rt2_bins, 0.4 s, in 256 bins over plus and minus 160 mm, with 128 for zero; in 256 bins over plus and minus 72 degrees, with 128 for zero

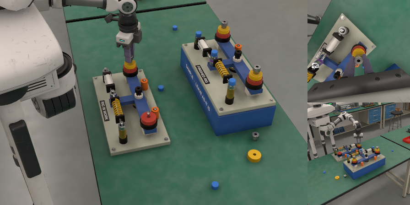R 588 230 929, 0 0 -100, 76 65 0, 22. Base. Camera 58 -898 1837, 36 65 -67, 87 -49 -1

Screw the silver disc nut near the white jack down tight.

0 128 128 127 128 128 67 254 128 128 128
